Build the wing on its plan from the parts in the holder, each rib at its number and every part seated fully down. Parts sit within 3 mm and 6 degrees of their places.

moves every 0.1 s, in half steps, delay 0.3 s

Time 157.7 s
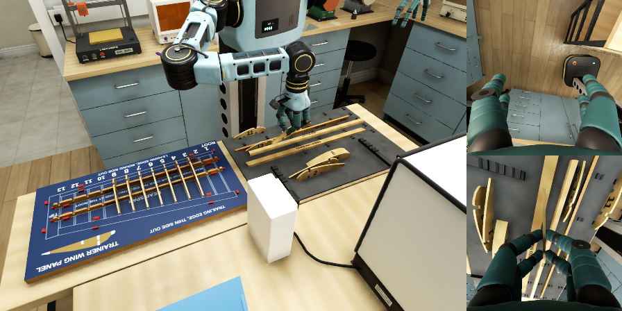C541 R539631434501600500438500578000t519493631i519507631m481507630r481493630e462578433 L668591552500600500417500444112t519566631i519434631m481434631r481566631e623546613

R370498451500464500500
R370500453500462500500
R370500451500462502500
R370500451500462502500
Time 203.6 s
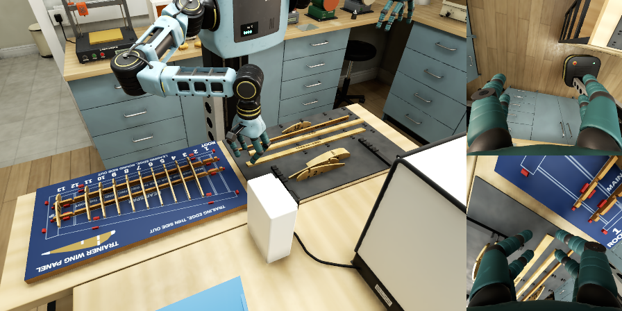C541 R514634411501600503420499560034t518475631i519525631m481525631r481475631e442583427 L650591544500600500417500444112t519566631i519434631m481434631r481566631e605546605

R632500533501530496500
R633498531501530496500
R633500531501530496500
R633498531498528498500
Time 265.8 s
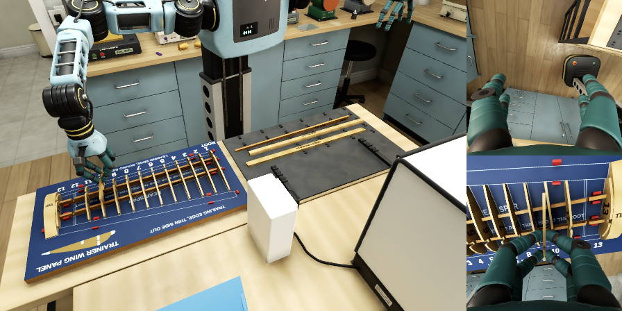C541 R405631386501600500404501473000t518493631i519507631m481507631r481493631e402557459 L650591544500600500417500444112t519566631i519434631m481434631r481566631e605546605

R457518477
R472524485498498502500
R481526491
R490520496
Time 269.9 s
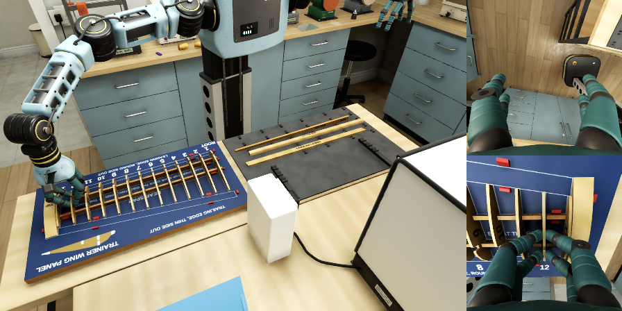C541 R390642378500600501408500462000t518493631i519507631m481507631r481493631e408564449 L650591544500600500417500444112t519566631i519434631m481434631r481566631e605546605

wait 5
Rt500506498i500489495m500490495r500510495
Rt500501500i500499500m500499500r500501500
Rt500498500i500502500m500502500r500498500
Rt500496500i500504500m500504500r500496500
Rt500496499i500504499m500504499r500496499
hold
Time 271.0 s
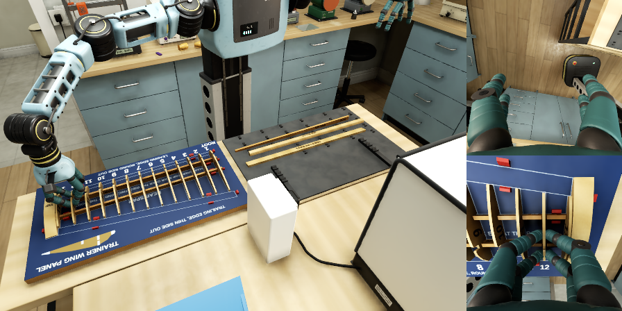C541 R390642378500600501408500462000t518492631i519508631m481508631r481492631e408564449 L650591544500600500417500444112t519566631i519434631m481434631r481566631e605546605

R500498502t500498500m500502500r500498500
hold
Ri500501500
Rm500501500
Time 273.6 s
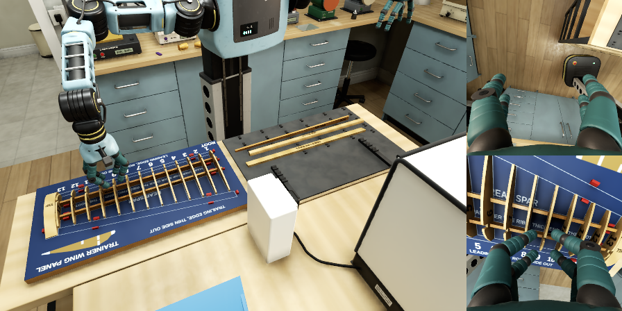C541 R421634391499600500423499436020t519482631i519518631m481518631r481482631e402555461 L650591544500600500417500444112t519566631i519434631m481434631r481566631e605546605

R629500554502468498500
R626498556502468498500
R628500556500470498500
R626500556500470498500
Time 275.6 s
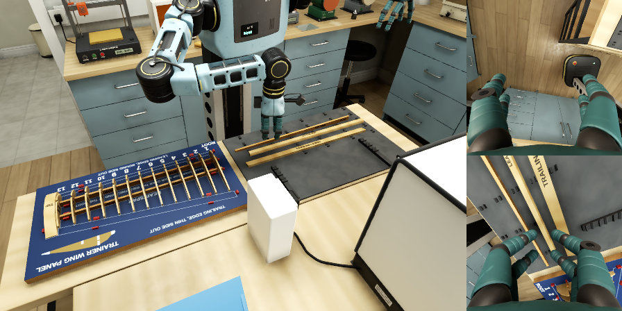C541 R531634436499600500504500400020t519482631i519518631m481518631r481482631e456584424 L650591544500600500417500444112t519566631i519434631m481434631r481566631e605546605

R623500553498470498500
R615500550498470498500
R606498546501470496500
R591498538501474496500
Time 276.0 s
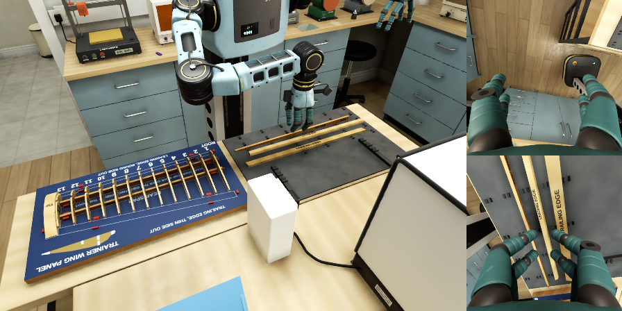C541 R550634444499600501519501402020t519482631i519518631m481518631r481482631e474586425 L650591544500600500417500444112t519566631i519434631m481434631r481566631e605546605

R576502531501480496500
R559514524500488498500
R545526520
R530536513
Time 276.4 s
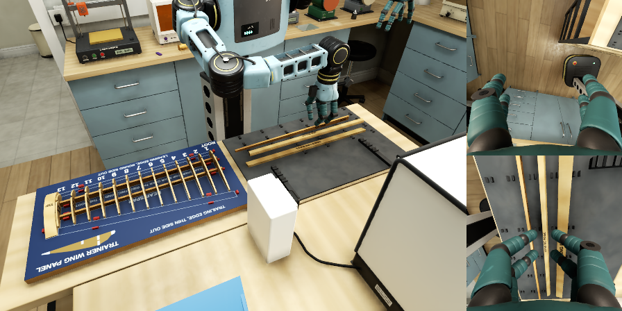C541 R568634452499600500536501407020t519482631i519518631m481518631r481482631e493584431 L650591544500600500417500444112t519566631i519434631m481434631r481566631e605546605

R519538507
R508532503
R502522500
R498512500
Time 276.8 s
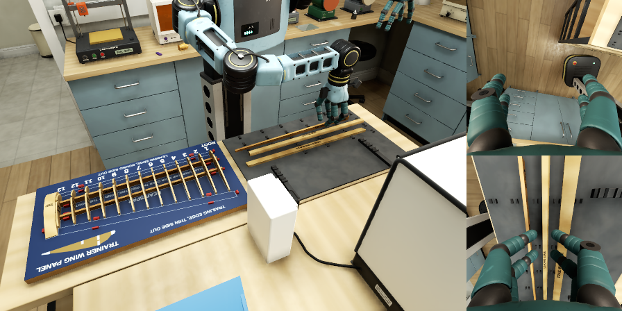C541 R576639456499600501539501408020t519482631i519518631m481518631r481482631e502584436 L650591544500600500417500444112t519566631i519434631m481434631r481566631e605546605

hold
hold
hold
hold
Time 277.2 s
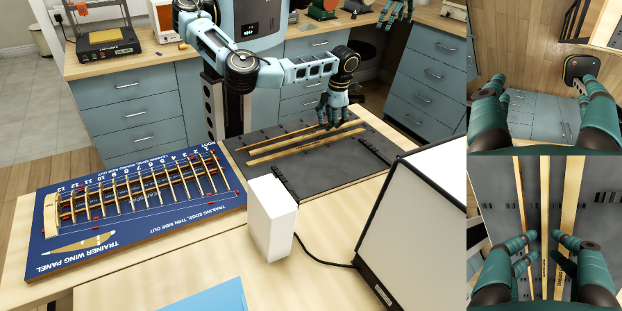C541 R577642456499600500539501408020t519482631i519518631m481518631r481482631e503586438 L650591544500600500417500444112t519566631i519434631m481434631r481566631e605546605

hold
hold
R494500499
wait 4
R498504502
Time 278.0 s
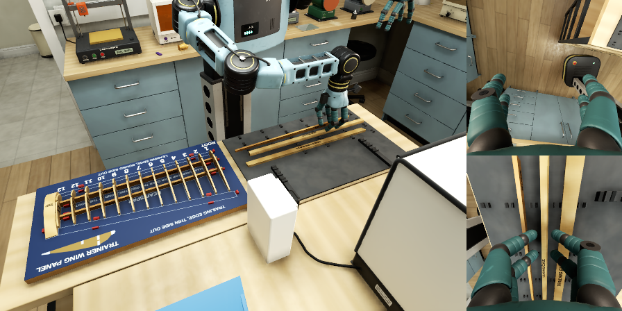C541 R577643455499600500539501408020t519482631i519518631m481518631r481482631e503586437 L650591544500600500417500444112t519566631i519434631m481434631r481566631e605546605

R498512502
R498520500
R498524500
R498524500
R498518502
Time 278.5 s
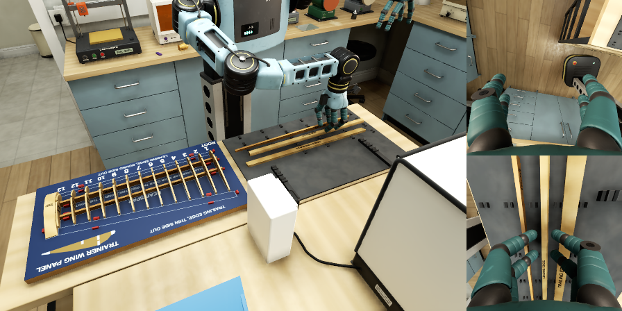C541 R577644456499600500539501408020t519482631i519518631m481518631r481482631e502587438 L650591544500600500417500444112t519566631i519434631m481434631r481566631e605546605

R498512502
hold
hold
hold
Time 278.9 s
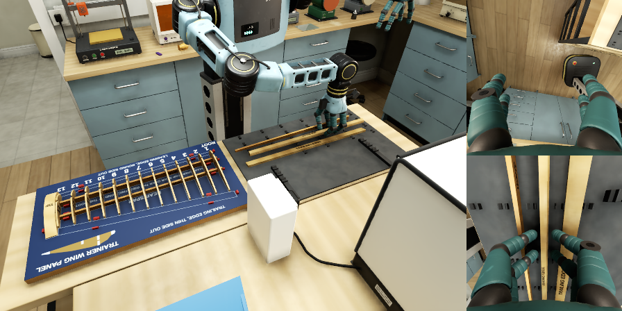C541 R577648455499600500539501408020t519482631i519518631m481518631r481482631e503588438 L650591544500600500417500444112t519566631i519434631m481434631r481566631e605546605

Rt500505500i500496500m500496500r500505500
hold
Rm500496500
Rt500505500i500496500m500496500r500505500
Rt500505500i500496500m500496500r500505500
Rt500506500i500496500m500495500r500505500
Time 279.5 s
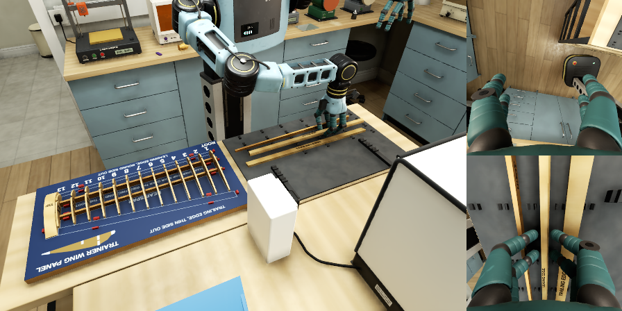C541 R577648456499600501539501408014t518485631i519515631m481515631r481486631e503588438 L650591544500600500417500444112t519566631i519434631m481434631r481566631e605546605

Rt500506500i500501500m500501500r500500499
Rt500503499i500498499m500497499r500504498
Rt500506497i500492497m500491496r500509496
Rt500509495i500485494m500485493r500514494
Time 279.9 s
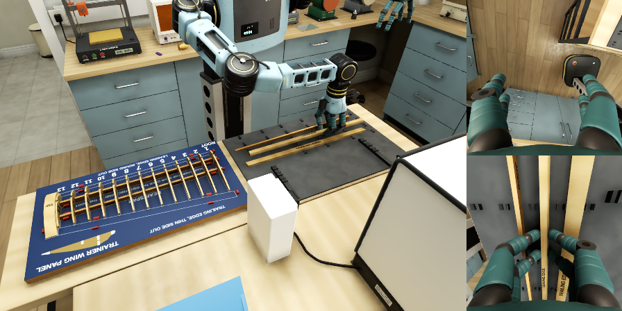C541 R577648456500600501539501408009t518488632i519513631m481513631r481488632e503588438 L650591544500600500417500444112t519566631i519434631m481434631r481566631e605546605

Rt500509496i500484494m500483493r500515494
Rt500509496m500484493
Ri500486494m500485494
hold
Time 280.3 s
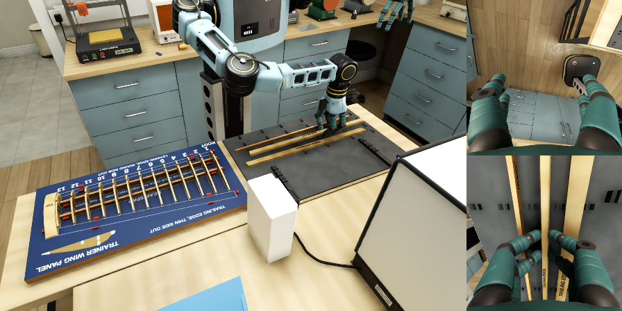C541 R577648456499600501539501408006t518490631i519512631m481512631r481490631e503588438 L650591544500600500417500444112t519566631i519434631m481434631r481566631e605546605

R496496499
R496488499
R498476500
R498462500
R493450495498506498500
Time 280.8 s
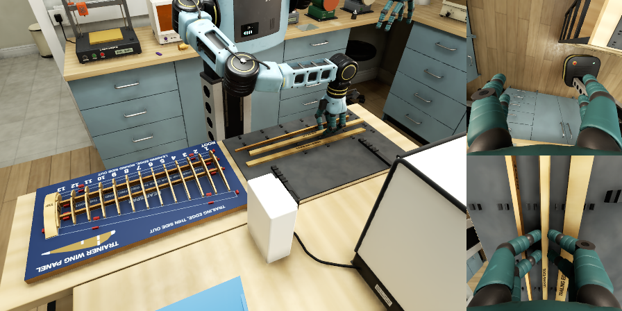C541 R577648456499600500539501408006t518490631i519512631m481511631r481490631e503588438 L650591544500600500417500444112t519566631i519434631m481434631r481566631e605546605

R484442485498516500500
R472444475500528500500e477488480
R460448463500538500500
R449462455500544500500
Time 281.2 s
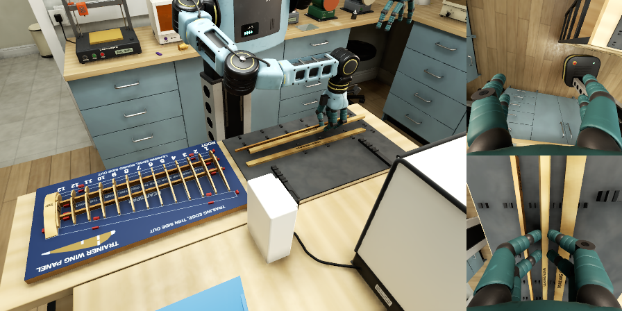C541 R577643455500600500538500408005t518490631i519512631m481511631r481490631e502586437 L650591544500600500417500444112t519566631i519434631m481434631r481566631e605546605

R439478451500548500500
R431490450500548502500
R429496450500548500500
R425500449500548502500
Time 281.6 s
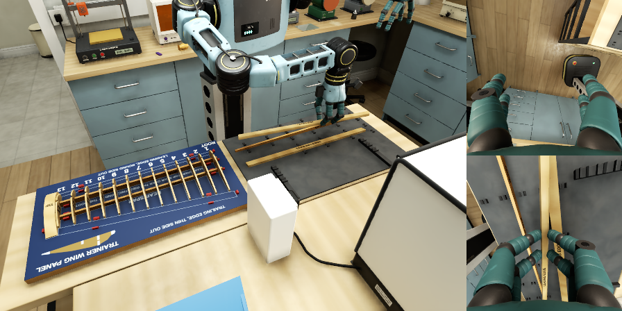C541 R571634450500600500519500402005t518490631i519512631m481511631r481490631e496584433 L650591544499600500417500444112t519566631i519434631m481434631r481566631e605546605

R424500449500548502500
R422500448500546502500
R419500450500546500500
R419500452500546500500
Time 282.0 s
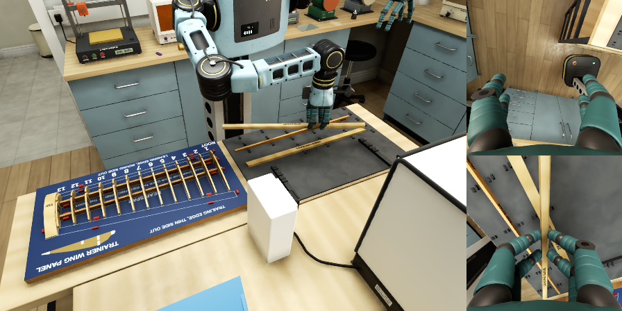C541 R560633441501600500491500400005t518490631i519512631m481511631r481490631e484585427 L650591544499600500417500444112t519566631i519434631m481434631r481566631e605546605

R417498451500548500500
R415498453500548502500
R413500453502548502500
R410500454500546502500
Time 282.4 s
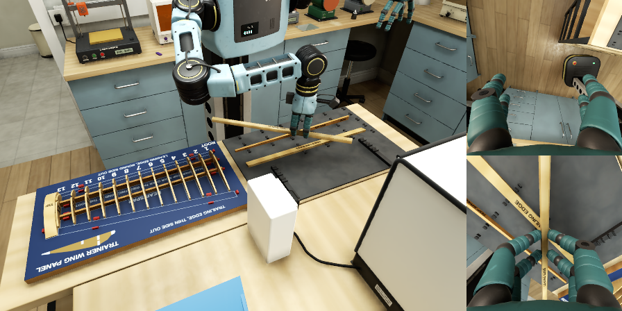C541 R547633432501600500464500407005t518490631i519512631m481511631r481490631e470585425 L650591544499600500417500444112t519566631i519434631m481434631r481566631e605546605

R408500454500546500500
R408500458500546500500t500508497i500485493
R405500460500548500500
R405500462500548502500
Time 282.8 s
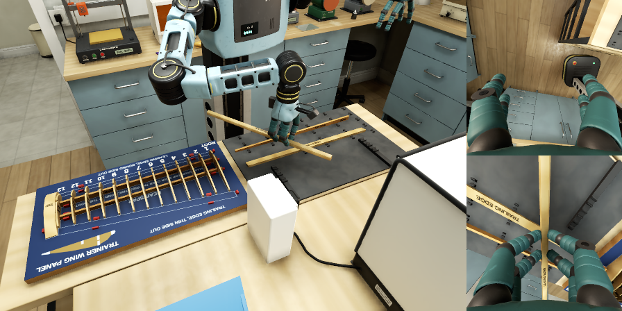C541 R532633424500600500439500421005t518490631i519512631m481511631r481490631e456584424 L650591544499600500417500444112t519566631i519434631m481434631r481566631e605546605

R403498461500548502500
R403498463500546502500
R402498465500546500500
R402500467500546500500
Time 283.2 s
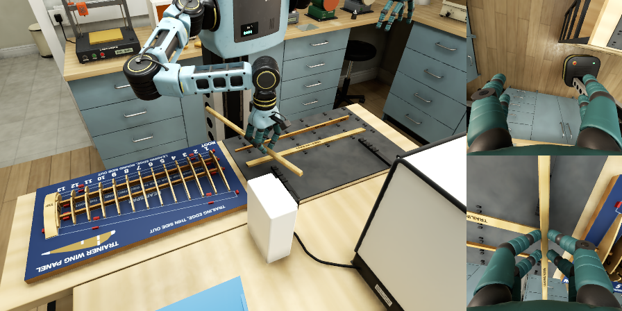C541 R516633416500600500419500441005t518490631i519511631m481511631r481490631e440582427 L650591544500600500417500444112t519566631i519434631m481434631r481566631e605546605

R401500471500548500500
R399500473500548502500
R401498473500548502500
R399500475500546502500
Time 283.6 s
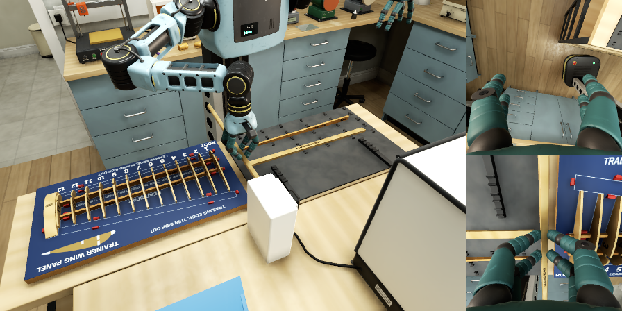C541 R500633410500600500406500466005t518490631i519511631m481511631r481490631e427576433 L650591544500600500417500444112t519566631i519434631m481434631r481566631e605546605

R400498477500546500500
R400498481500546500500
R399498483500548500500
R401500485500548502500
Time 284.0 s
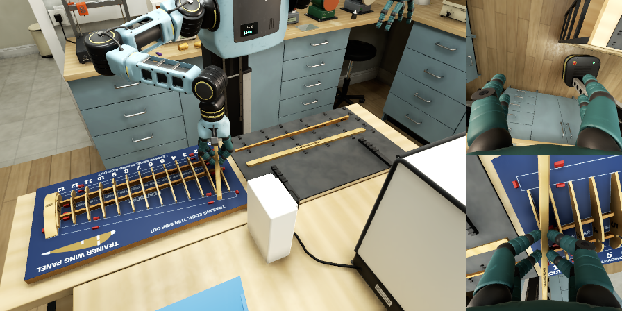C541 R483633405500600500400500494005t518490631i519511631m481511631r481490631e416570440 L650591544500600500417500444112t519566631i519434631m481434631r481566631e605546605

R401500487500548502500
R403498488500546502500
R402498490500546500500
R402498492500546500500
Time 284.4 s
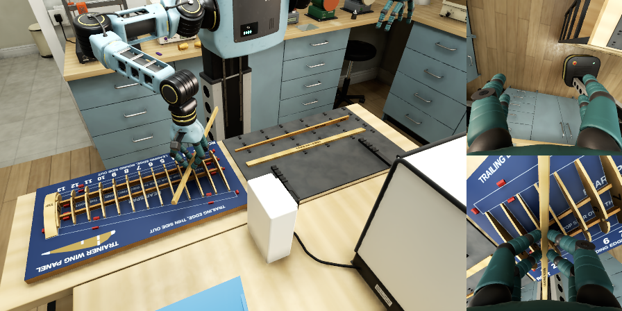C541 R464633402500600500403500525005t518490631i519511631m481511631r481490631e407560451 L650591544500600500417500444112t519566631i519434631m481434631r481566631e605546605

R403500496500548500500
R405498496500548500500
R407500498500548502500
R409498499500546502500
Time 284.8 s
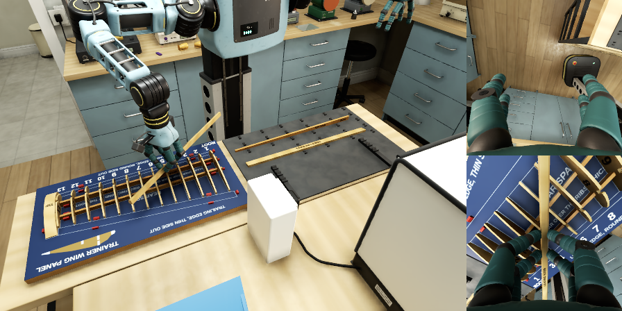C541 R449633400500600500412500548005t518490631i519511631m481511631r481490631e404555457 L650591544500600500417500444112t519566631i519434631m481434631r481566631e605546605

R411500501500546502500
R414498504500546500500e491488529
R420500505500548500500
R430498506500544500500
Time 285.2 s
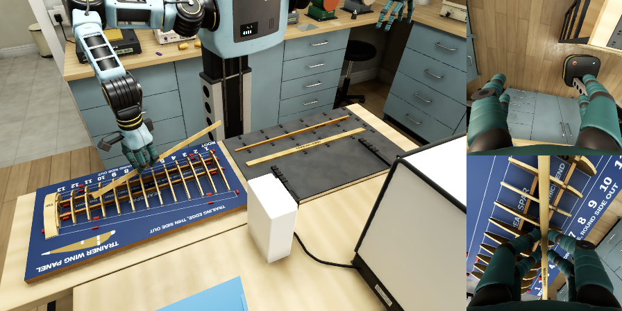C541 R433633399500600500429500571005t518490631i519511631m481511631r481490631e402550463 L650591544500600500417500444112t519566631i519434631m481434631r481566631e605546605

R440498506500536502500
R453498502500524502500
R466500498
R476506496
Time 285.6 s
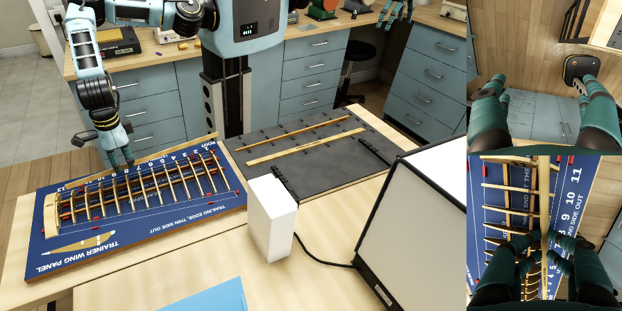C541 R418633400500600500454500589005t518490631i519511631m481511631r481490631e400547468 L650591544500600500417500444112t519566631i519434631m481434631r481566631e605546605

R486514498
R492524499
R496528501
R498526502
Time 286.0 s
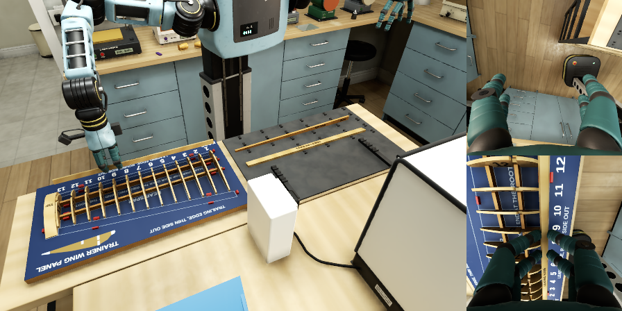C541 R413633399499600500461500592005t518490631i519511631m481511631r481490631e400547468 L650591544500600500417500444112t519566631i519434631m481434631r481566631e605546605

R500518500
R500510500
hold
R500502502
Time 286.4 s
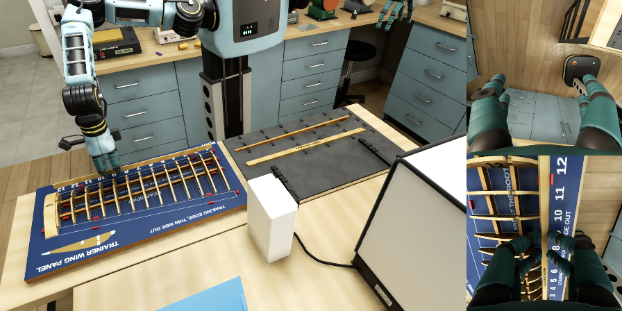C541 R412638399499600500461499592005t518490631i519511631m481511631r481490631e401548466 L650591544500600500417500444112t519566631i519434631m481434631r481566631e605546605

hold
hold
hold
hold
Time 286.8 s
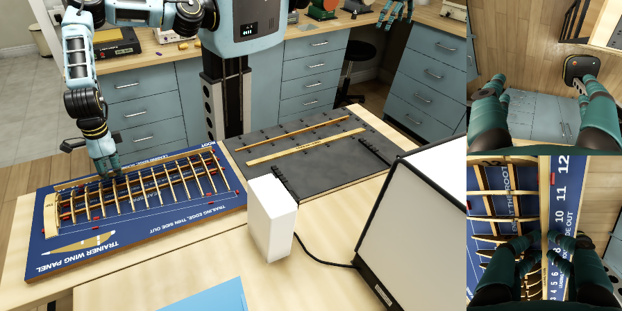C541 R412639399499600500461499592005t518490631i519511631m481511631r481490631e401549466 L650591544500600500417500444112t519566631i519434631m481434631r481566631e605546605

hold
R502500502
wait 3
R500498502
R499498504500502498500
R499500506501502496500
R499500508t500508497m500485493r500514494
R499502508503500496500
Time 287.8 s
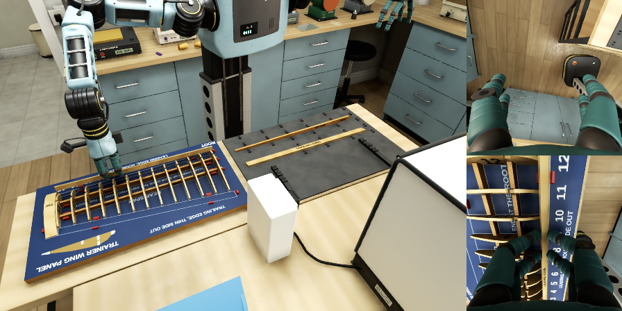C541 R412639399499600500461499592005t518490631i519511631m481511631r481490631e401548466 L650591544500600500417500444112t519566631i519434631m481434631r481566631e605546605

R499504506
R500506502
R500508500
R498510500
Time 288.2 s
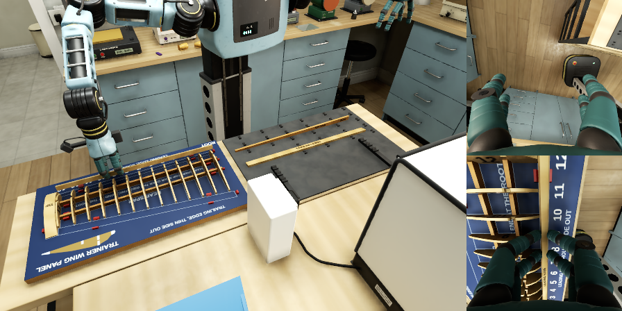C541 R412639400501600501462500592005t518490631i519511630m481511631r481490631e400548466 L650591544500600500417500444112t519566631i519434631m481434631r481566631e605546605

R498512500
R500512500
R500512500
R500510500
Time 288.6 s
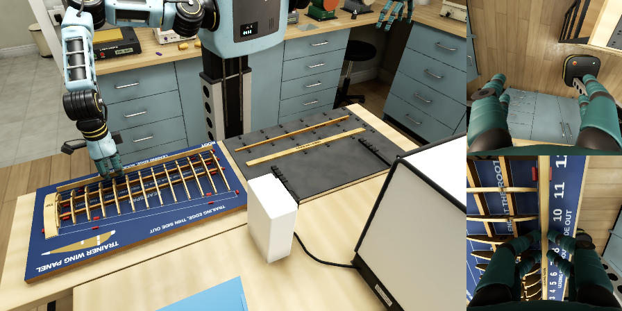C541 R412641400501600502462499592005t518490631i519511630m481511631r481490631e401549465 L650591544500600500417500444112t519566631i519434631m481434631r481566631e605546605

R500510500
R500510500
hold
hold
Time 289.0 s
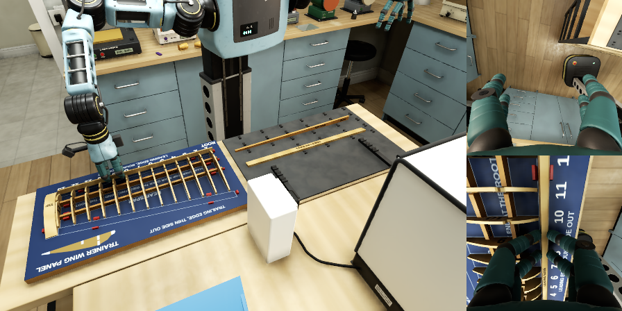C541 R412643400501600502461499592005t518490631i519511630m481511631r481490631e401550464 L650591544500600500417500444112t519566631i519434631m481434631r481566631e605546605

hold
hold
Rt500504498i500493497m500492497r500507497
Rt500501500i500501500m500501500r500501500
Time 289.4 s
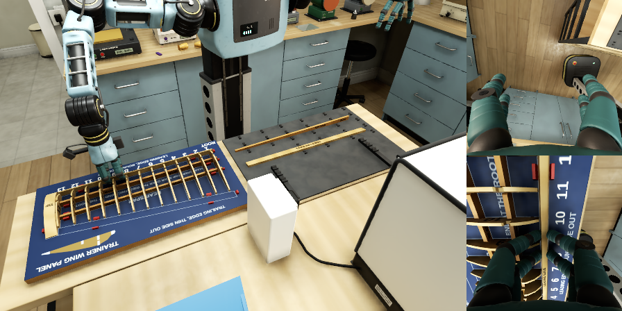C541 R412644400501600502462499592005t518490631i519511630m481511631r481490631e401550464 L650591544500600500417500444112t519566631i519434631m481434631r481566631e605546605

Rt500498500i500502500m500502500r500498500
Rt500496500i500504500m500504500r500496500
Rt500494500i500505500m500505500r500494500
Rt500494499i500506500m500505500r500494499
Rt500495500i500503501m500503500r500497500
hold
Rt500500501
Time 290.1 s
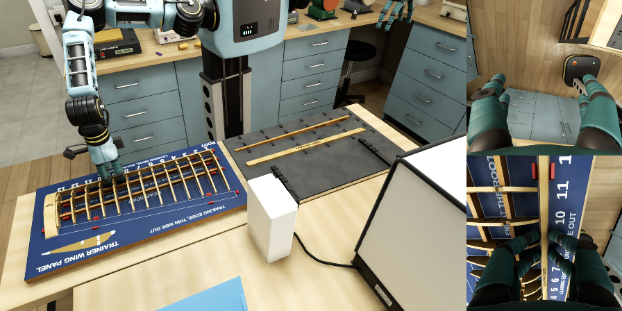C541 R412644400501600502462499592012t518486631i519515630m481514631r481486631e401550464 L650591544500600500417500444112t519566631i519434631m481434631r481566631e605546605

hold
R500496502t500503499i500495498m500496499r500505498
R500488502t500501500i500499500m500500501r500500499
R500474502m500501500r500499500
R500460502r500498501
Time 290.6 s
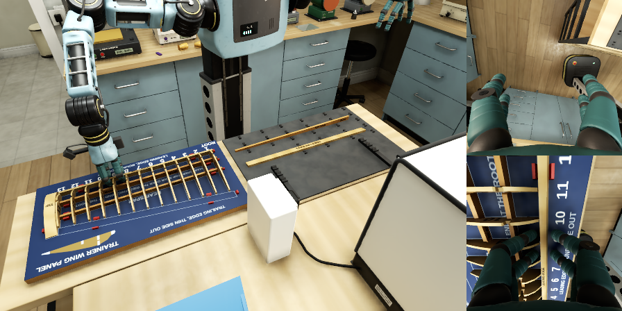C541 R412644400501600502461499592019t518482631i519517631m481517631r481483631e401550464 L650591544500600500417500444112t519566631i519434631m481434631r481566631e605546605

R500460502i500501500m500501500
R500472502
hold
hold
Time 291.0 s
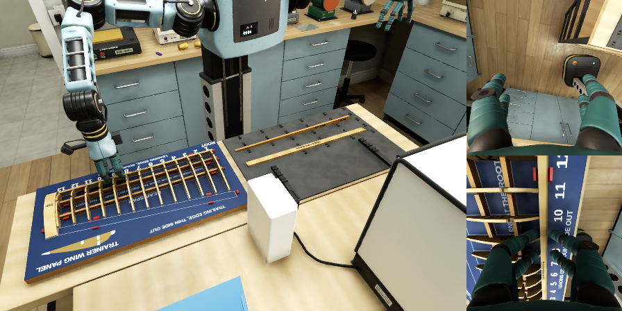C541 R412640400501600501462499592018t518483631i519517631m481517631r481483631e401549465 L650591544500600500417500444112t519566631i519434631m481434631r481566631e605546605

hold
R500486500t500501500r500501500
R504474503t500505498i500494498m500494498r500506498
R519474509t500502500i500498500m500497500r500502500e496496513
R538484517t500505499i500493498m500493498r500507498
